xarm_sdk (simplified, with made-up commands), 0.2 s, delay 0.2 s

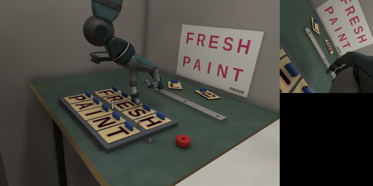R 249 -380 60, -13 -32 -94, 72 -68 13, 51, tips 16 1 124, 15 90 124, 6 43 74. Base. Camera -320 -415 285, 93 11 -36, 14 -99 5
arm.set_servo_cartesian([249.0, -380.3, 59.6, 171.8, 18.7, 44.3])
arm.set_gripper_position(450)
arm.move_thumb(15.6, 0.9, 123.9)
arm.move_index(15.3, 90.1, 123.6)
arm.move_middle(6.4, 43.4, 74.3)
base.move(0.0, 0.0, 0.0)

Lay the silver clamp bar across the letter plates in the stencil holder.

arm.set_servo_cartesian([296.1, -438.8, 47.7, 175.6, 15.3, 45.0])
arm.set_gripper_position(254)
arm.move_thumb(16.5, 17.7, 108.3)
arm.move_index(15.5, 79.4, 111.9)
arm.move_middle(6.2, 43.4, 73.9)
